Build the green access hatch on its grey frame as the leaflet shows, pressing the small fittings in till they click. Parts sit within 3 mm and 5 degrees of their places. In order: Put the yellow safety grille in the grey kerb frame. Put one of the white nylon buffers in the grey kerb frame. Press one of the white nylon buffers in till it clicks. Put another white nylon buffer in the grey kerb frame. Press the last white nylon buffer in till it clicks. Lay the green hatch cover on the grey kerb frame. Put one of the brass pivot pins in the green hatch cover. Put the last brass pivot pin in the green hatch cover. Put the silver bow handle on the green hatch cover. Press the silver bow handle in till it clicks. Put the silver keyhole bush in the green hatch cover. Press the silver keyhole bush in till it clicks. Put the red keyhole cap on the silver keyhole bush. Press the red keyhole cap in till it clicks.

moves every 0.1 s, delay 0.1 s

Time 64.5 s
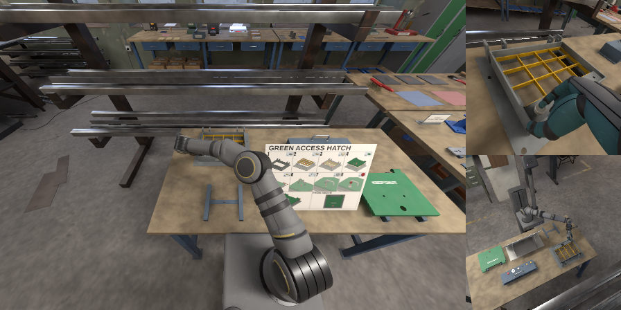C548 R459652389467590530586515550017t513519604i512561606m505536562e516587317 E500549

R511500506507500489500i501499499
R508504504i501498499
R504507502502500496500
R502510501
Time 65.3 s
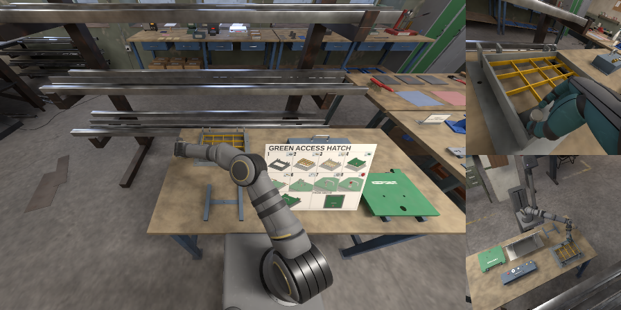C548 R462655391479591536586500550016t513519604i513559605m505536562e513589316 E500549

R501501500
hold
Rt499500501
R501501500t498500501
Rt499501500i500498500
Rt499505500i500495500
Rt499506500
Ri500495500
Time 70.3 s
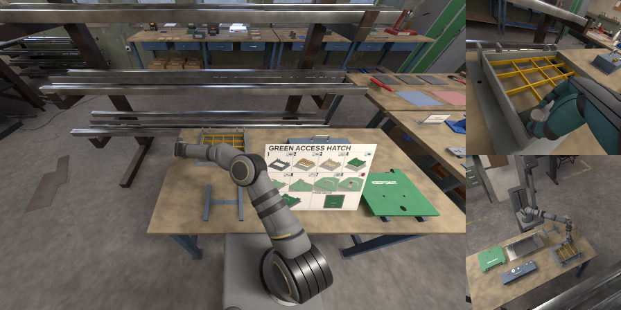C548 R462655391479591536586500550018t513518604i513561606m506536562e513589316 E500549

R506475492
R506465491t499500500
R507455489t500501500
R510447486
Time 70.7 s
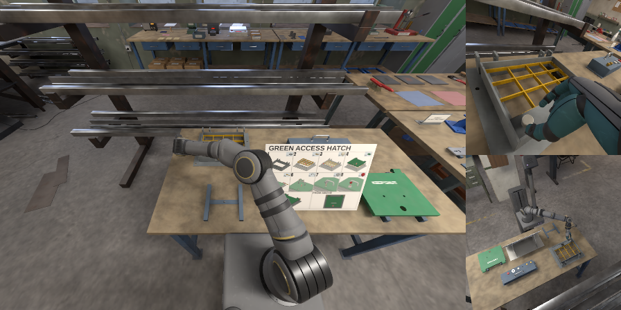C548 R464646388479591536586500550021t512515604i513562606m506536562e515583315 E500549

R512442481
R515441476t500501500
R517442472
R519444470e524465476
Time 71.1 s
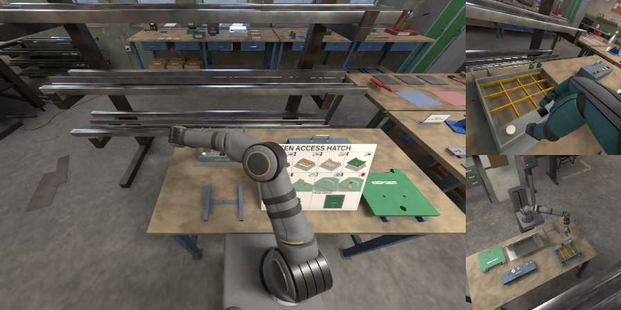C548 R467627382478591537586500550020t512517604i513562606m506536562e521572310 E500549

R520446468
R521447466
R522448465
R522448464
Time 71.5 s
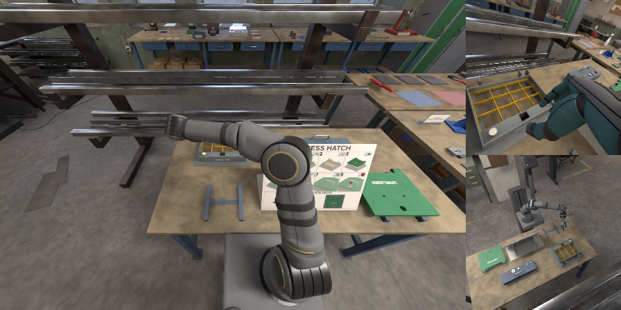C548 R474609371478590537586500550020t512517604i513562606m506536562e529560301 E500549

R522450463
R523450463
R523452463
R520458467
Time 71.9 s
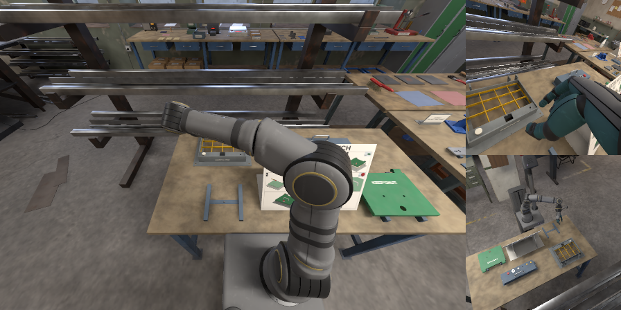C548 R481592359478590537586500550020t512517604i513562606m506536562e535550286 E500549

R516467473
R510480483
R506490492
hold
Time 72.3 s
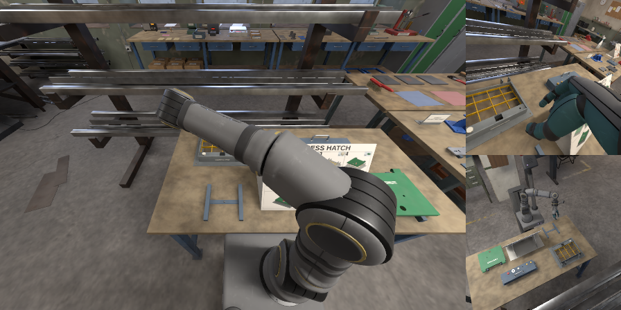C548 R485582351479591537586500550020t512517604i513562606m506536562e535546269 E500549

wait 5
R501500501
hold
hold
B500496500
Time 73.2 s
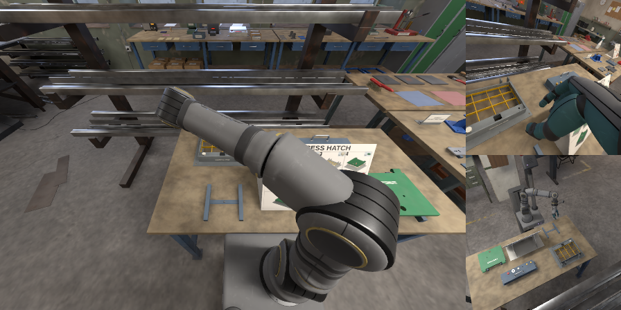C548 R486582351479591536586500550020t512517604i513562606m506536562e534546268 E500549

B500486500
B500471500
B500457500
R505499501 B500448500
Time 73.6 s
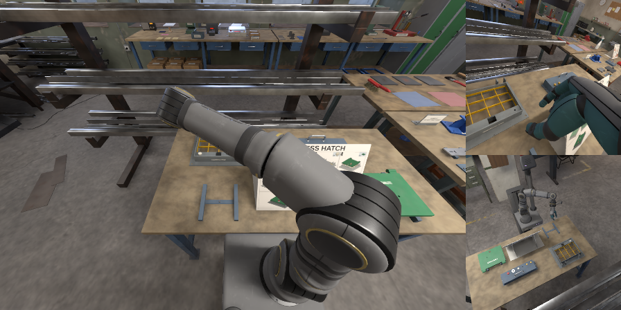C548 R486582351479591536586500550020t512517604i513562606m506536562e533545268 E500549

B500444500
B500444499
B500450499
B500460500
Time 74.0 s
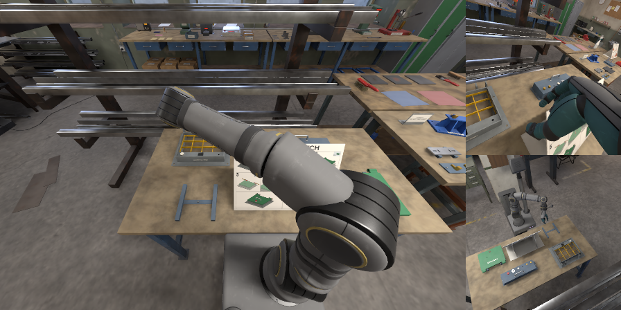C548 R486582351479591536586500550020t512517604i513562606m506536562e531546268 E500549

B500473500
hold
hold
hold
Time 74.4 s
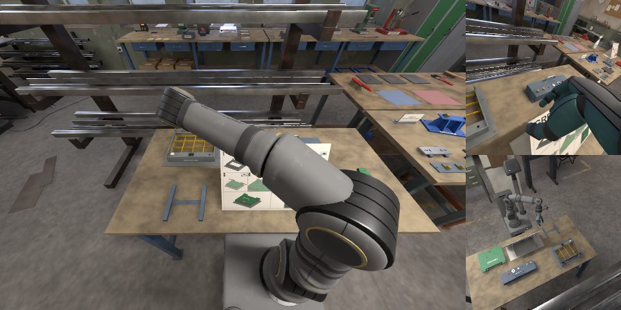C548 R485582351479591536586500550020t512517604i513562606m506536562e534546268 E500549

hold
hold
hold
hold
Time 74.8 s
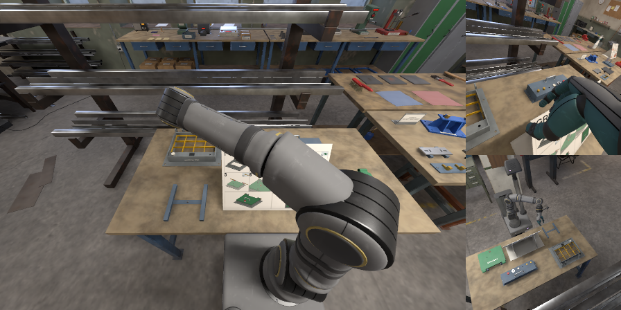C548 R486582351479591536586500550020t512517604i513562606m506536562e534546268 E500549

R504488501
R510476503499501500500
R524466507499504500500
R539465511498506499500
R552472515498509499500
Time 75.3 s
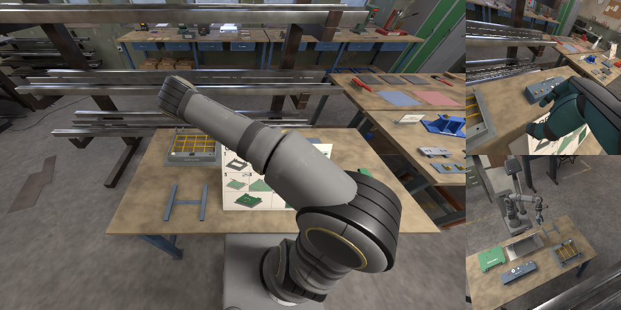C548 R489576351479591536587500549020t512517604i513562606m506536562e535546268 E500549

R560481517497510499500
R565492519497511499500
R566500520497511498500
R566507520497510498500
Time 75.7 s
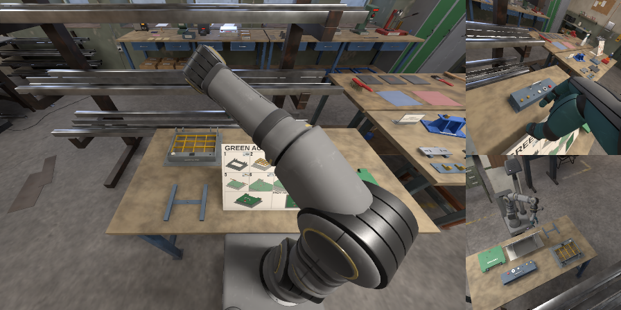C548 R507569357484592535592501540020t512517604i513562606m506536562e534545265 E500549

R565512521497510498500
R563517522497510499500
R562521523497510499500
R560526523497510498500
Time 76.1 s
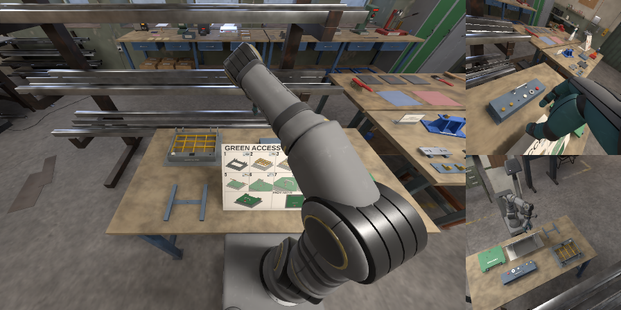C548 R528572363490594533596501529020t512517604i513562606m506536562e536545266 E500549

R558530523497509498500
R556533524498509498500
R554536525498509499500
R551539525498508499500
